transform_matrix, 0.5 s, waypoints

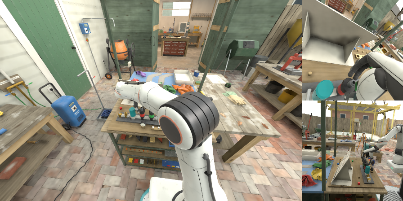R 594 306 148, 2 -1 -100, 81 -59 2, 47, tips 18 30 177, 34 97 178, 9 98 178, -15 61 79, -31 59 72. Base. Head 6 40. Camera 26 168 711, 76 9 -64, 11 -99 0
matrix: 0.585 0.811 0.024 0.594 0.811 -0.585 -0.007 0.306 0.009 0.024 -1.000 0.148; gripper: 0.047; thumb: 0.018 0.030 0.177; index: 0.034 0.097 0.178; middle: 0.009 0.098 0.178; ring: -0.015 0.061 0.079; little: -0.031 0.059 0.072
base: 0.000 0.000 0.000
head: 0.113 0.692

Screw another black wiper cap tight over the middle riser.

matrix: 0.572 0.820 0.024 0.591 0.821 -0.572 -0.007 0.294 0.008 0.024 -1.000 0.200; gripper: 0.063; thumb: 0.020 0.024 0.177; index: 0.033 0.109 0.178; middle: 0.009 0.108 0.178; ring: -0.014 0.058 0.090; little: -0.030 0.056 0.082
